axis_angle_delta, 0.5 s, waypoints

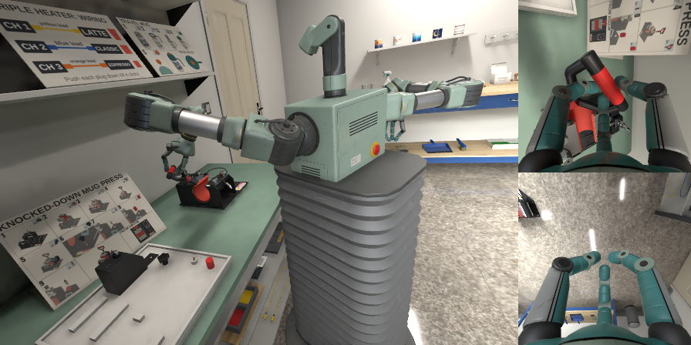R 104 -587 978, 0 0 -100, 100 -6 0, 14, tips 0 -15 147, 13 8 146, -13 7 146. L 526 367 1063, 32 49 -81, 40 70 59, 21, tips 0 25 147, 11 -10 144, -12 -9 144. Base. Camera -417 635 1372, 75 -54 -38, -63 -76 -15

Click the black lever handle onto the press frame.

right position: 0.0 0.0 0.0; gripper: 1.4; thumb: 0.0 0.0 0.0; index: 0.0 0.1 0.0; middle: 0.0 0.1 0.0
left position: 15.1 -8.9 7.3; rotation: 0.48 -0.49 -0.73 36.2; gripper: 0.6; thumb: 0.0 -1.7 -0.7; index: 0.3 1.0 -0.1; middle: -0.4 0.9 -0.1
base: 0.0 0.0 0.0
